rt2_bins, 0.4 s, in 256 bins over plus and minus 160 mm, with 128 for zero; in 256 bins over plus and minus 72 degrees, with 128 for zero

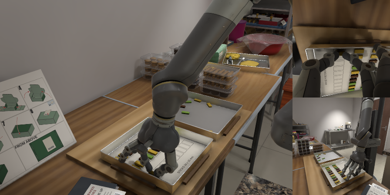R 391 399 54, 17 2 -98, 97 14 17, 8, tips 0 -18 175, 30 95 176, 0 13 177, -30 94 177. Camera -60 897 608, 63 -65 -43, -72 -69 -1

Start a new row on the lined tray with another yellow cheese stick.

0 128 128 123 128 128 128 255 128 128 128 128 128 128 128 128 128 128 128 128
